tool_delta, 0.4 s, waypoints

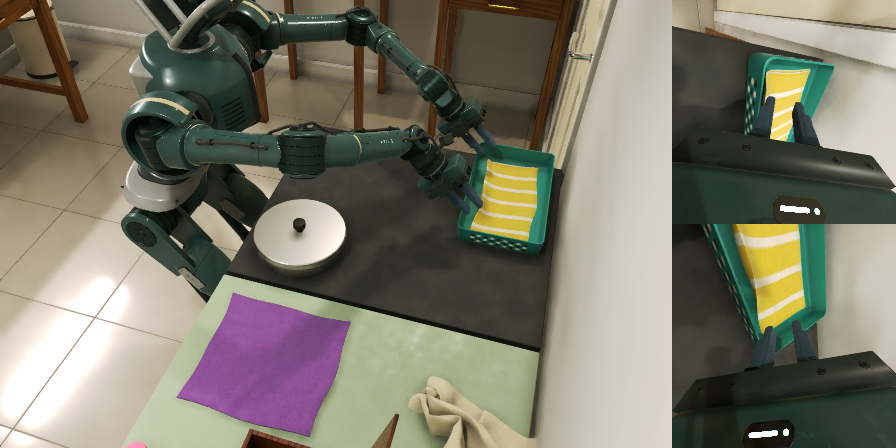R 282 980 1044, 68 71 -19, 68 -71 -20, 25. L 350 985 1261, 66 72 -21, 68 -70 -22, 26. Base. Camera 1057, -2 70 71, 100 2 0

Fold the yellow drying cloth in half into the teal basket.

R499520434501500500529 L501519434502500500529 B500500500
